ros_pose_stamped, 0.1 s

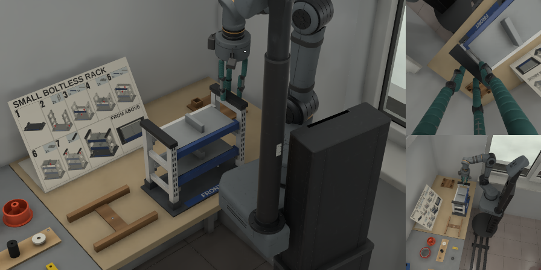R 395 -19 271, 4 0 -100, -14 99 0, 40. Base. Camera -937 861 1311, 69 -40 -60, -51 -86 -1
pose: {position: {x: 0.3946, y: -0.0191, z: 0.2710}, orientation: {x: -0.070, y: 0.997, z: 0.000, w: 0.022}}
gripper: {position: 0.0398}
base: {forward: 0.0000, left: 0.0000, turn_left: 0.000}

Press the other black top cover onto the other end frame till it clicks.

pose: {position: {x: 0.3949, y: -0.0192, z: 0.2716}, orientation: {x: -0.070, y: 0.997, z: 0.001, w: 0.023}}
gripper: {position: 0.0313}
